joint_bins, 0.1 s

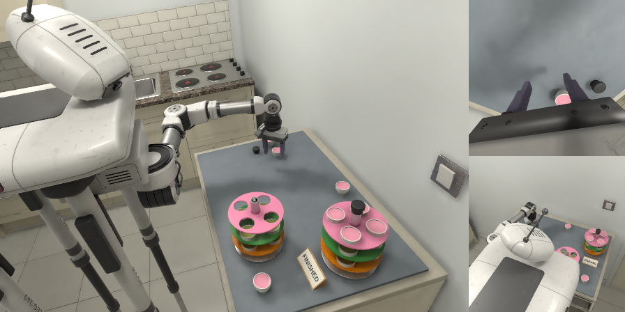R joints -82 94 88 97 85 91 119, 682 285 100, -1 -1 -100, -71 71 0, 63. Torso joints 687. Base. Camera 363 -662 808, 13 81 -58, 97 -23 -11

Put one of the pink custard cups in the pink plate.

132 126 130 112 131 126 139 146 128 128 128 128
